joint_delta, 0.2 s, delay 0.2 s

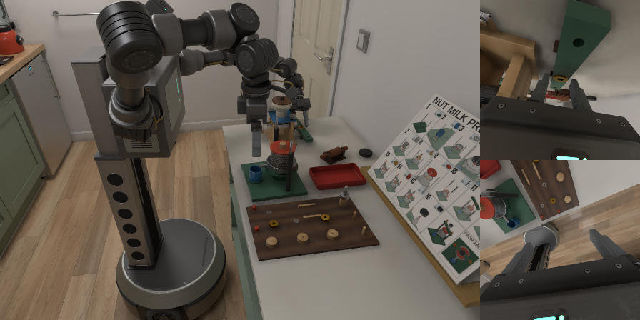R joints -17 142 34 108 -76 48 139, 423 -387 344, 0 0 -100, 0 -100 0, 110. L joints 86 41 -98 70 -48 31 51, 654 249 43, 14 -66 -74, 98 22 -1, 40. Torso joints 642. Base. Camera 403 -1100 768, -2 83 -56, 100 2 -2

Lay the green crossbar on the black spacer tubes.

L485495499492510497492500 B500500500
